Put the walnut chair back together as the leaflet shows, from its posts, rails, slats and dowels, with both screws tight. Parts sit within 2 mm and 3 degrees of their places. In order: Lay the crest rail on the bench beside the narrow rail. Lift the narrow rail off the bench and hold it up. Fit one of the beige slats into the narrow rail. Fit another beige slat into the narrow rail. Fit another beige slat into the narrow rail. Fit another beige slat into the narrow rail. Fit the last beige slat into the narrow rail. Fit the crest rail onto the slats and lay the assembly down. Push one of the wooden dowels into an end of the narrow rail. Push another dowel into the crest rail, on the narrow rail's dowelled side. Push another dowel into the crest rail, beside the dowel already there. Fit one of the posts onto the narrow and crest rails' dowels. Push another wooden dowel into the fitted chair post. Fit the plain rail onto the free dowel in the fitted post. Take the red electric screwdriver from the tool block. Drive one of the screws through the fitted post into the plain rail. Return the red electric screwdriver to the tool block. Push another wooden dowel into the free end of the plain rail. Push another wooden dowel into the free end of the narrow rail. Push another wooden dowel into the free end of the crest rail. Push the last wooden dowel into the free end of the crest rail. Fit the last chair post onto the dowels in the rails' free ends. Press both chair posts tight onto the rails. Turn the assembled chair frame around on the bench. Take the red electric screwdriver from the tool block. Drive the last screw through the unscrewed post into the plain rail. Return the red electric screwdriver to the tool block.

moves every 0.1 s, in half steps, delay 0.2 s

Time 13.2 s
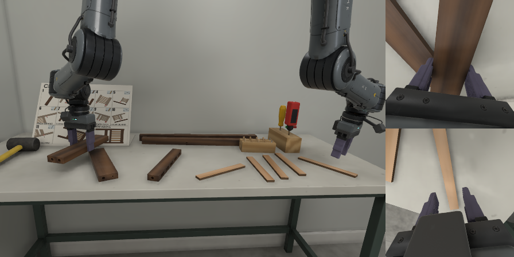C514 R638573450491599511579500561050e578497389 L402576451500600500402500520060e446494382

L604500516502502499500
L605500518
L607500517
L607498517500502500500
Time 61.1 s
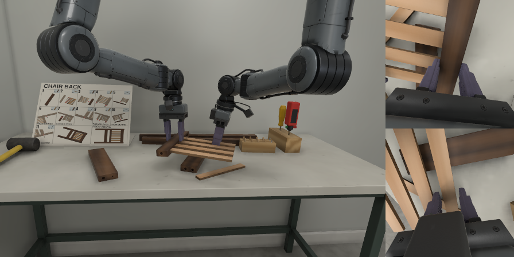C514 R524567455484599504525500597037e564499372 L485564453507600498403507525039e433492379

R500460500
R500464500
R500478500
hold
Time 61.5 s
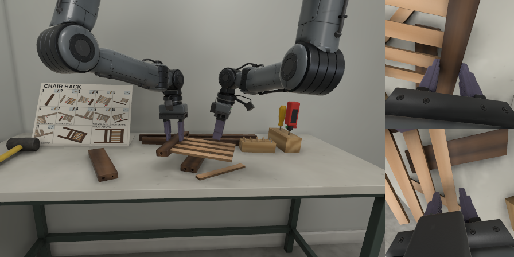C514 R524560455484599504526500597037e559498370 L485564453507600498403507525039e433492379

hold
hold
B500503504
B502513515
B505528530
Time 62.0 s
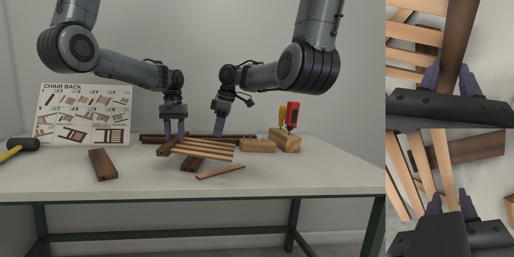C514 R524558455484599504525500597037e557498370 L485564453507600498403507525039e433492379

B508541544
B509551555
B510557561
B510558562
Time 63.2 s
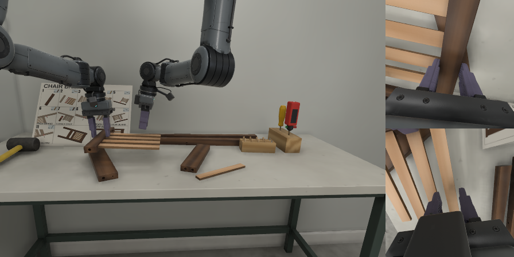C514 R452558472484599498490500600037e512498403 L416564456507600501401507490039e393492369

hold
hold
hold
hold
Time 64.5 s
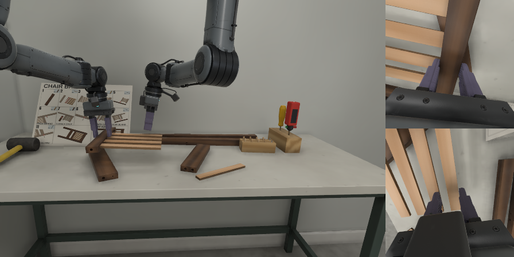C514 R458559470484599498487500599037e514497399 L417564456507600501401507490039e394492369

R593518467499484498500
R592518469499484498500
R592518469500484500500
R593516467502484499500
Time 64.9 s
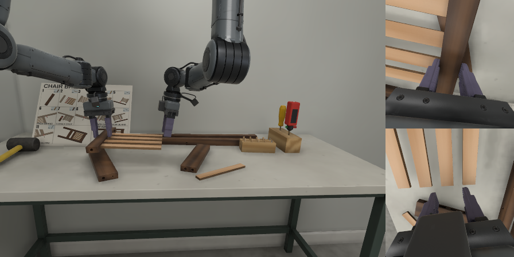C514 R478562463485599496476500597050e518495388 L418564456507600500401507490039e394492369

R593518467500484497500
R596518468499484498500
R593518467500484500500
R592518466500484500500
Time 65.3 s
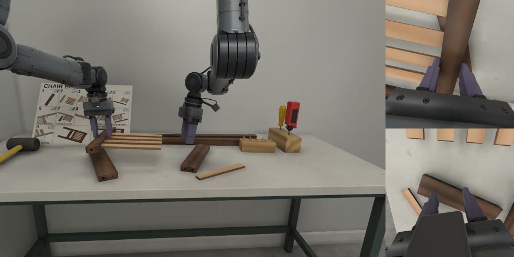C514 R499566455486599495464500593050e522492381 L417564456507600500401507490039e394492369

R595516466500484497500e558482482
R592516469500486497500e555480481
R583516471500486500500e555478484
R570512477500488500500e545480488
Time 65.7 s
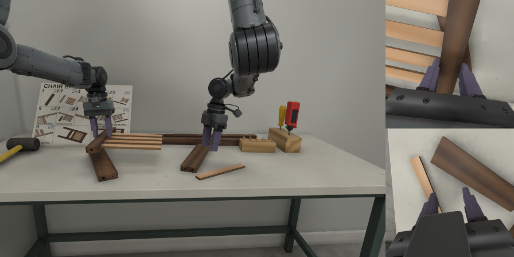C514 R519570448487599493453500588050e533489377 L418564456507600501401507490039e394492369

R551508483500492500500
R523506490500496500500
R507502496
R500500500
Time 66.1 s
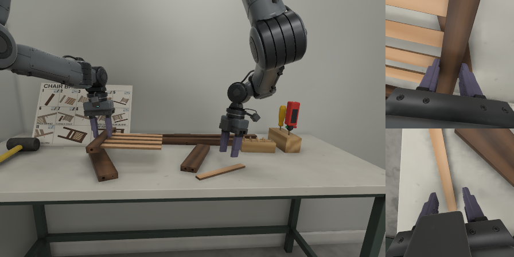C514 R535573442488599492445500584050e542485374 L418564456507600501401507490039e394492369

hold
R500504500
R498520501
R498538501
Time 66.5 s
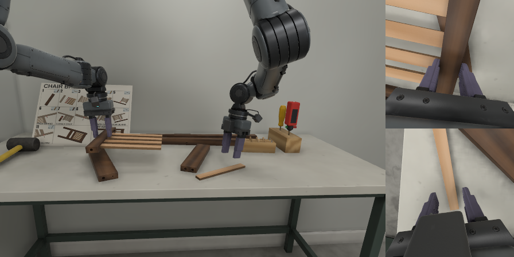C514 R536573442488599492445500583050e543484374 L417564456507600501401507490039e394492369

R500546500
R502544499
R500538500
R498530501e500504506
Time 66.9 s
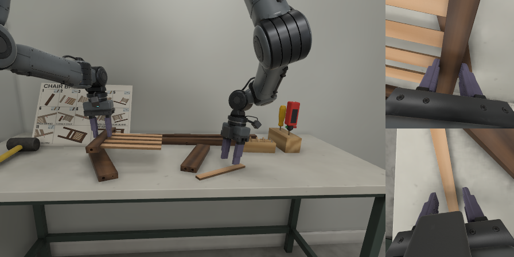C514 R536580442488599492445500583050e544485375 L417564456507600501401507490039e394492369

R501518502e497502503
R500506500
hold
R500498500500500500460
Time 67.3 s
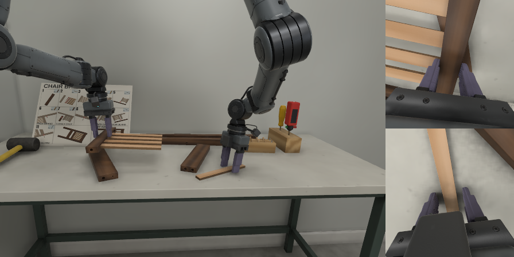C514 R536587442488599492445500583050e545485376 L417564456507600501401507490039e394492369

R500500500500500500460
R500500500500500500460
hold
R500500500500500500460
R500500500500500500466
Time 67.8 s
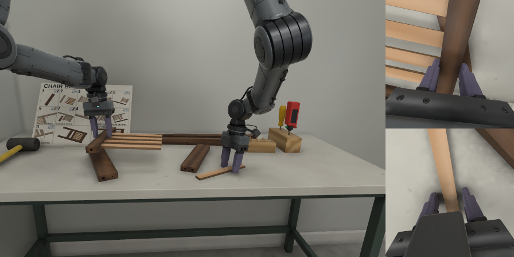C514 R536587442488599492445500583041e545485376 L417564456507600501401507490039e394492369

hold
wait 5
R498474501
R497444503
R490422506500502500500
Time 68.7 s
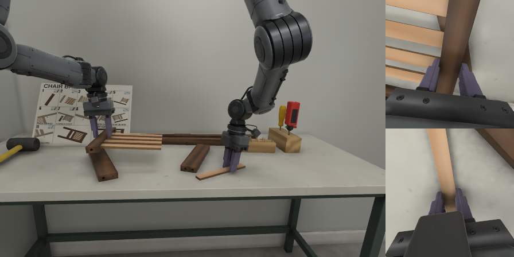C514 R536587442488599492445500583025e545485376 L417564456507600501401507490039e394492369

R479412513500504497500e484508503
R458424528500506494500e508512528
R437442543500508494500e545514562
R428454548500510494500e596500597
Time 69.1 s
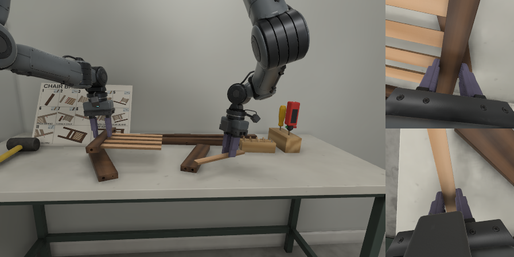C514 R533571443489599493446500584025e542485374 L417564456507600500401507490039e394492369

R431462546499510496500e628482633
R439468537500508497500e616470653
R447472530500508497500e582466654
R450474527497508497500e549468653
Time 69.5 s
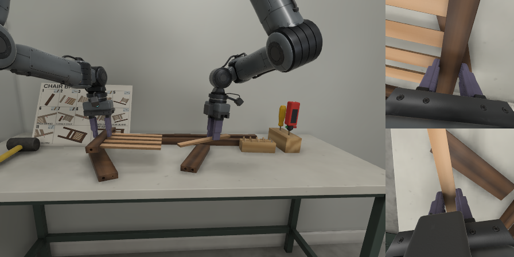C514 R519560453494600495452501588025e560485393 L417564456507600501401507490039e394492369

R449476530497508497500e524466654
R449480533499510496500e501466649
R448482534500510494500e482466642
R443482538500510494500e463466638
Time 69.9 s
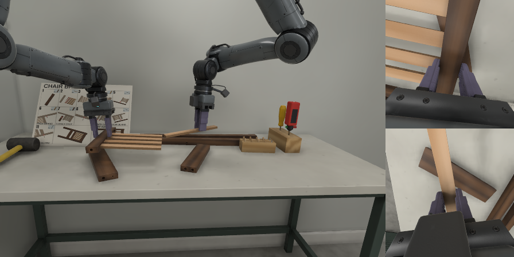C514 R507554460496600496457502590025e572478426 L417564456507600501401507490039e394492369

R433484545500510494500e442466635
R427488550502510493500e421466626
R419492553502512493500e405468611
R415494555502514493500e395472593
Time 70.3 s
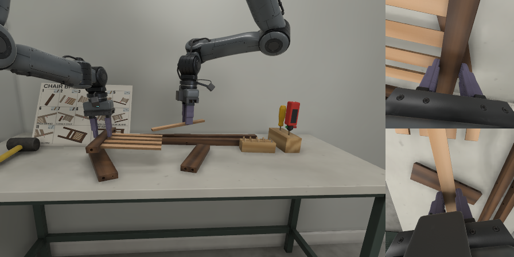C514 R494551468500600497465503594025e564471456 L417564456507600501401507490039e394492369

R412496554502514493500e390468581
R412502552502512493500e387460571
R415516542503510495500e388462554
R420530529502508496500e395468537
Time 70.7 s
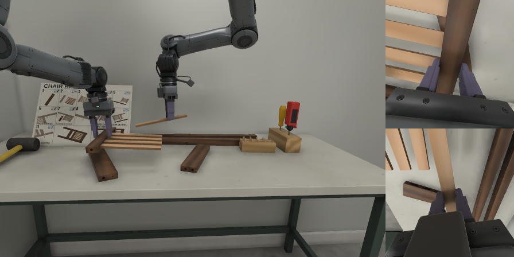C514 R476550480505600498475503597025e542464478 L417564456507600501401507490039e394493369

R439538512e419480519
R460534503e450492506
R483518499e477498501
R496504498
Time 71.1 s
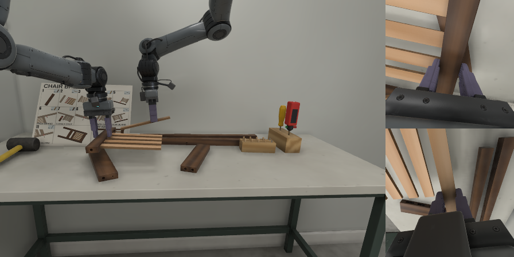C514 R459556487509600499480503598025e519457487 L417564456507600501401507490039e394492369

hold
hold
R493502501501500502500
R487504500
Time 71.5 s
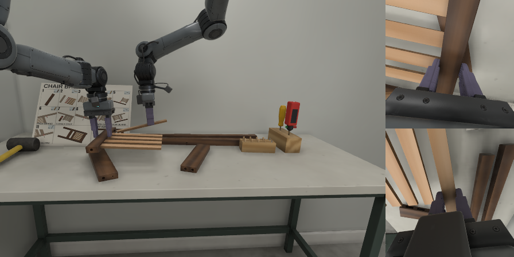C514 R457558487509600499480503598025e516457487 L417564456507600501401507490039e394492369

R486504499
R490502498
R494498500
R497496500
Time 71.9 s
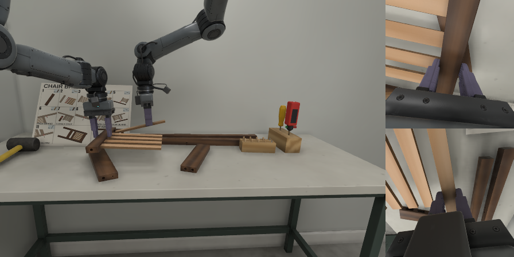C514 R455559487508600499480502598025e515457487 L417564456507600501401507490039e394492369

R496494501
R496494501
R497496503500500503500
R497500503500502506500
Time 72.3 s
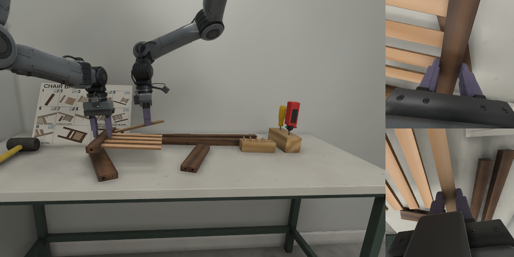C514 R454558487508600499480502598025e514457487 L417564456507600501401507490039e394492369

R497504503499504508500
R497508500501504510500
R498510494500506513500
R497512490500510513500
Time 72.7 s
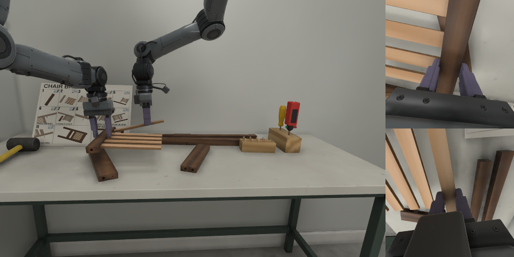C514 R453558487506600499481502598025e515457487 L417564456507600501401507489039e393492369

R494516487499510514500
R494518487499508514500
R497516490499506511500
R498514491499504508500
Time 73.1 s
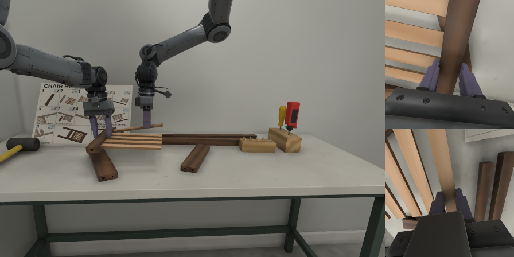C514 R453561485497600499486500599025e521460485 L417564456507600501401507490039e394492369

R499508496500502506500
hold
hold
hold
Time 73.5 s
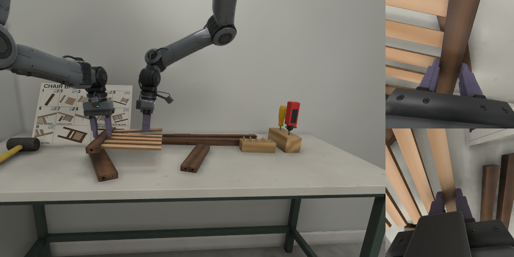C514 R452564483491600499490500599025e526462483 L417564456507600500401507490039e394492369

R500504500500500506500
R500510500499500508500
R502512499499500508500
R500510500499500508512
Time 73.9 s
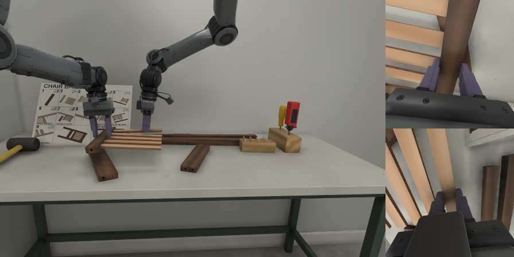C514 R452565483488599499490500599025e527462483 L417564456507600501401507490039e394492369

hold
hold
hold
hold
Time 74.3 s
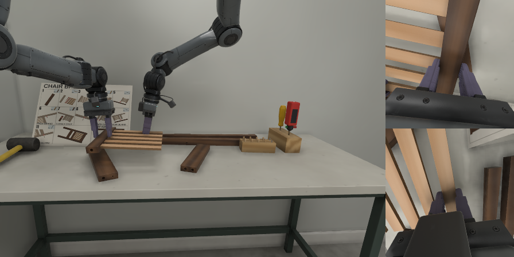C514 R452567483483599498490500599025e530463482 L417564456507600500401507490039e394492369

hold
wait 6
R500496500
R500474500
R508454501502496499500
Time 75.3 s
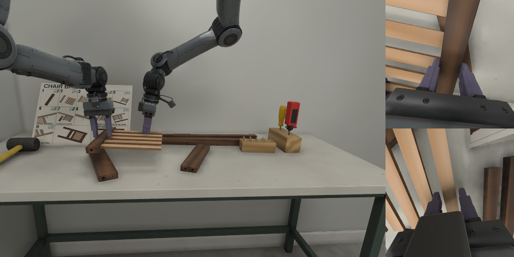C514 R452567483483599498490500599037e530463482 L417564456507600500401507490039e394492369

R544458502505476496500e534462518
R581474499506454495500
R599490499506442492500
R604504498506438492540
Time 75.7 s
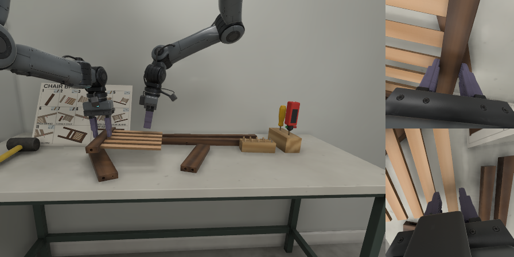C514 R456559483485599499482498598037e534458484 L417564456507600500401507490039e394492369

R602516499508438493540
R604524498506438492540e553472491
R599536499505440493540e540476492
R593544501505444493540
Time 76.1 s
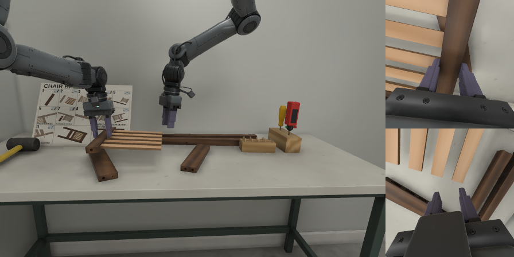C514 R478559483491600499440495580037e549451484 L417564456507600500401507490039e394492369

R591550498503446492533
R587550499502448493500e530504482
R568540499502458496500e530512477
R551530498502470496500
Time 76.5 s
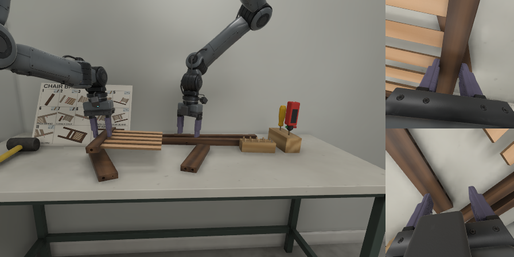C514 R500569482497600499412498547078e556447481 L417564456507600500401507490039e394492369

R527516501503484497500
hold
R498500501500500500500
hold
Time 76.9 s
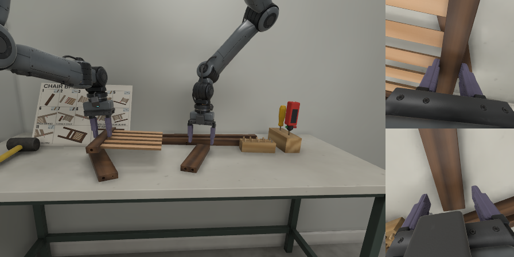C514 R511576482500600500403500525084e561449478 L417564456507600500401507490039e394492369

R499500496
R493504474
R485510449e506524482
R480516430500502500500e508536472
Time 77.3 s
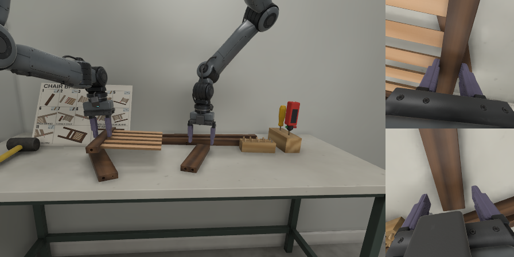C514 R511576482500600500403500524084e561449478 L417564456507600500401507490039e394492369

R481520429
R488528455
R496532483
R499522496
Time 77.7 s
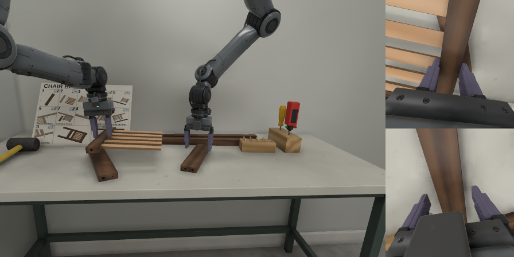C514 R507579469500600500403500525084e561455474 L417564456507600500401507490039e394492369

hold
hold
R500500500500500500460
R498500501500500500460
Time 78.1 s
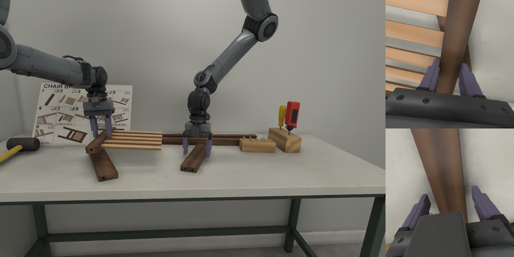C514 R507583466500600500403500525084e559459473 L417564456507600500401507490039e394492369

R498500501500500500460
R501500502500500500460
R501500502500500500460
R500500500500500500490
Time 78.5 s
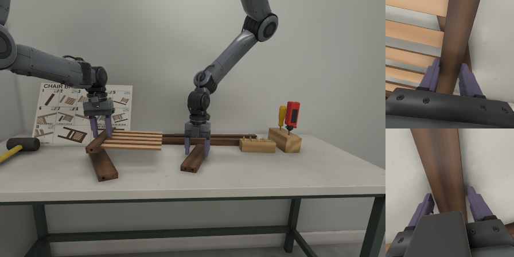C514 R507583466500600500403500525061e559459473 L417564456507600500401507490039e394492369

R500500500500500500490
R500500500500500500490
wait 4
R500474500
R497444500500500503500
R490422501501492507500
R479416497500484513500
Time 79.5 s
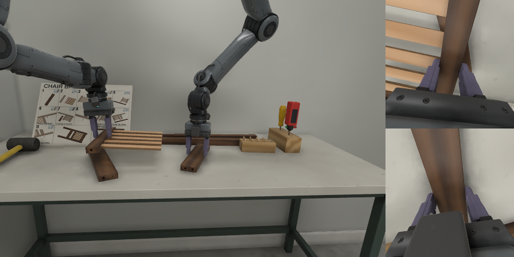C514 R507581466500600500403500525059e560457473 L417564456507600500401507490039e394492369

R459438493501472523500
R443468491502462533500
R429496488501462538500e506498495
R423512487501470538500e492514499
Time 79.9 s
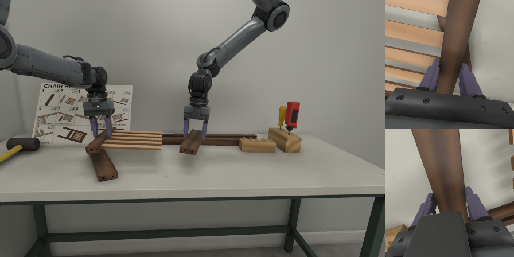C514 R502566466490599500401490513059e568449472 L417564456507600500401507490039e394492369

R433522492500482531500
R451526495500494521500
R473516499499500511500
R492506499
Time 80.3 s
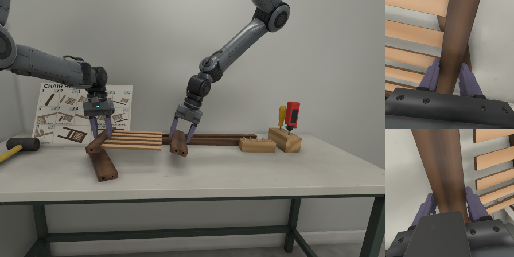C514 R486567463465593496407464491059e568451472 L417564456507600500401507490039e394493369

hold
hold
hold
R492500499
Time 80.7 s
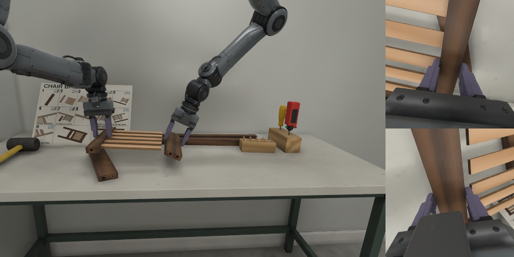C514 R483569463460592496409460491059e566453471 L417564456507600500401507490039e394493369

R482502500501500502500
R482500500
R489498499
R494498500
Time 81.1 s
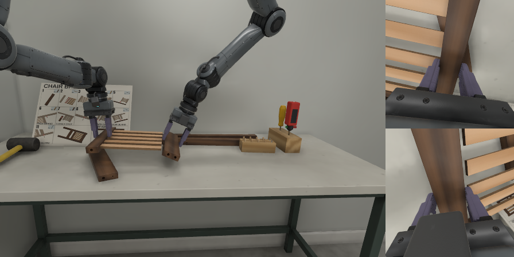C514 R480570463460591496409460491059e565454472 L417564456507600500401507490039e394493369

R494496500
R497494500500500497500
R498492501
R500492503500500497500
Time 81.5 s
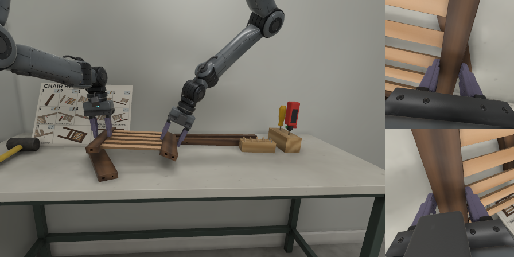C514 R479569462460592496409460491059e564455472 L417564456507600500401507490039e394493369

R500492500500500497500
R499492498501500492500
R497490500501500486500
R497488503501498483500
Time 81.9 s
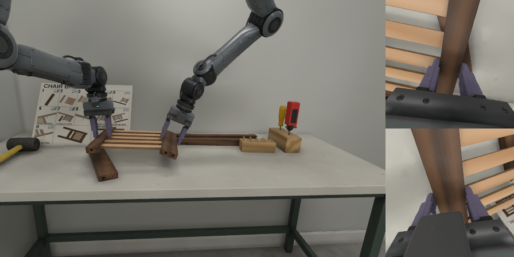C514 R479568462463593496408463491059e563454473 L417564456508600500401508490039e394492369

R500490503503500482500
R500490500501500480500
R499488498501500480500
R497486500501500480500
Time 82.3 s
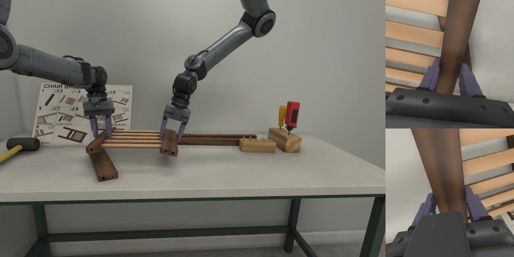C514 R479566463476597498403476490059e558454477 L417564456507600500401507490039e394492369

R497488500501500483500
R497488500501500483500
R497488500501500483500
R496488501503500485500
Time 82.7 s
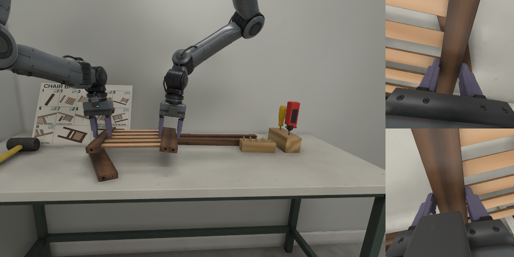C514 R479564462490599499401490490059e549455481 L417564456507600500401507490039e394492369

R496488501501500486500
R496488501501500489500
R494490502502498490500
R494492500501500492500
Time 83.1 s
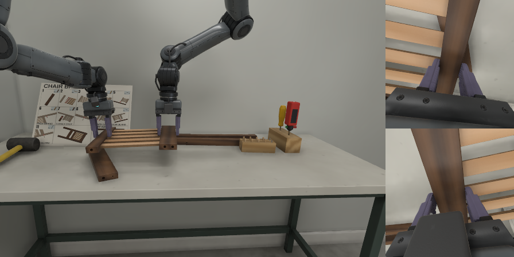C514 R478561462501600500400501490059e540456484 L417564456507600500401507490039e394492369

R490494498500500494500
hold
hold
L501498502500500500500
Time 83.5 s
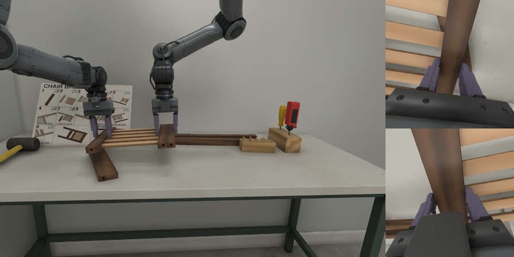C514 R476560462507600501401507490059e534456485 L417564456507600500401507490039e394492369

hold
hold
hold
hold
